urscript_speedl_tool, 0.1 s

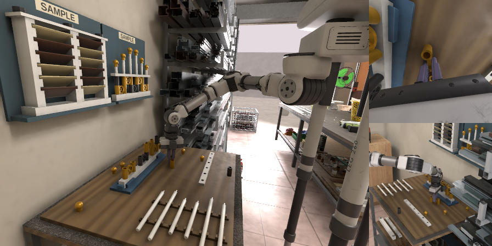R -52 407 860, 0 100 0, 96 0 27, 8. Base. Camera 447, 1 24 97, 100 -4 0

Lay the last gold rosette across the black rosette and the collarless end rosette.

speedl(in_tool([-0.003, -0.004, -0.055, 0.00, 0.00, 0.04]), a=5)
rq_move(254)
set_base([0.000, 0.000, 0.00])
